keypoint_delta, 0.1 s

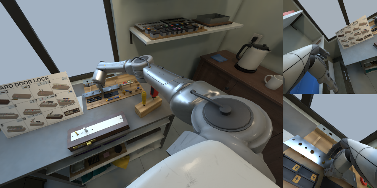R -323 632 657, -1 100 2, -40 -3 92, 44, tips 13 17 134, 26 78 135, 7 78 135, -11 46 61. L -618 194 -130, 0 100 0, 63 0 -78, 104, tips 9 10 133, 25 -112 135, 7 -113 135, -11 -113 131. Base. Head -39 46. Camera 660, 0 72 70, 100 0 0

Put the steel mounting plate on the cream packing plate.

R500499500494500513506501486t501527494i498486497m499487496r500500500 L500500500500500500500500500
